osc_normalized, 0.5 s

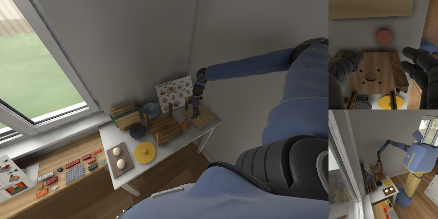R 625 -491 179, -1 11 -99, -100 -4 1, 72, tips 0 -48 177, 15 46 178, -15 46 178. Base. Head -23 47. Camera 129 -41 918, 62 -26 -74, -40 -92 0

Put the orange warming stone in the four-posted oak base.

[0.002, -0.004, -0.435, 0.000, 0.000, 0.000, 0.05, 0.000, 0.000, 0.000, 0.000, 0.000, 0.000, 0.000, 0.000, 0.000, 0.000, 0.000, 0.000, 0.000, 0.000]
